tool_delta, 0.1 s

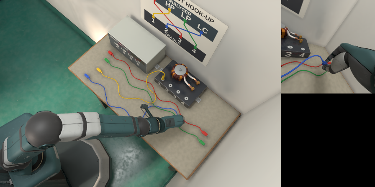R 153 989 232, 31 93 19, 95 -32 5, 1, tips 14 35 124, 16 58 125, 7 45 63. Camera 1087, -1 94 35, 100 2 0

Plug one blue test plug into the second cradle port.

R539500500499515512499t502511496i502489496m500500500
